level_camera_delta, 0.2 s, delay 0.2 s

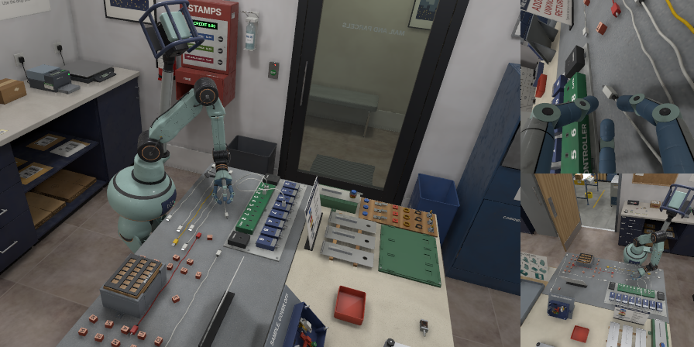R -83 1091 1495, 16 49 -86, -9 87 49, 26, tips 0 -21 146, 19 11 146, -18 11 146. Base. Camera 2023, 4 53 85, 100 -8 0

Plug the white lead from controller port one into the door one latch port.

R501508497500500500501i501500500m500500500 B500500500
